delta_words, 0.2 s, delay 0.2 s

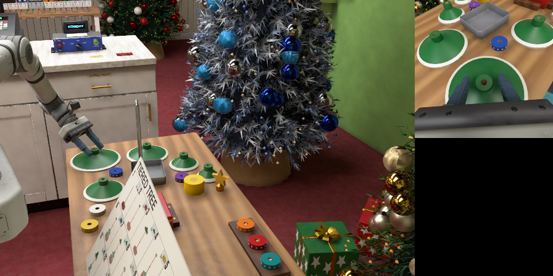R -399 663 1361, 69 65 -34, -44 0 -90, 52. Camera 1429, 0 41 91, 100 0 0

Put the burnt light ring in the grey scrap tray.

R right 12 up 36 near 21 tipaway 0 open 12
